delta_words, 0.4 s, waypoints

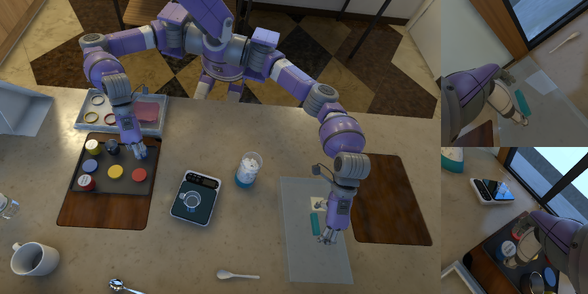R -220 775 440, 0 100 0, 31 0 -95, 63, tips 15 8 124, 23 86 125, 6 86 125, -10 40 66. L 379 747 177, 0 100 0, 4 0 100, 88, tips 15 5 124, 24 -98 126, 7 -98 125, -10 -40 66. Base. Camera 1697, 8 86 50, 100 -9 0

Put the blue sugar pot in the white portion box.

R left 1 down 26 near 1 close 8t500503500i500498500m500498500r500501500 L close 1t500500500i499500499r500500500
